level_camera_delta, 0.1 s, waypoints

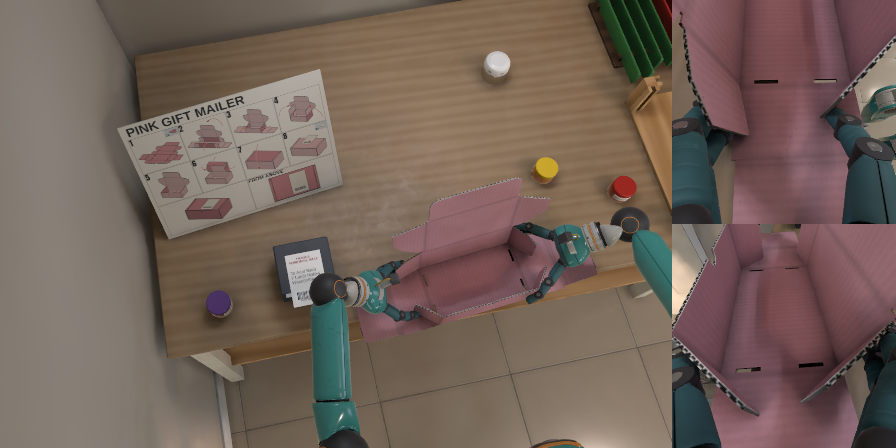R 394 1295 378, -84 50 -20, -23 -1 97, 126, tips 0 -83 141, 12 84 141, -12 79 144. L 151 1321 319, 71 68 15, 21 0 -98, 86, tips 0 50 151, 12 -57 151, -12 -48 150. Base. Camera 2146, 0 94 34, 100 0 0

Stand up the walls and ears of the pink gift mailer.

R500503499499500499493t500520507i500487505m500483506 L499498502500501499471t500484496i500517499m500514497 B500500500
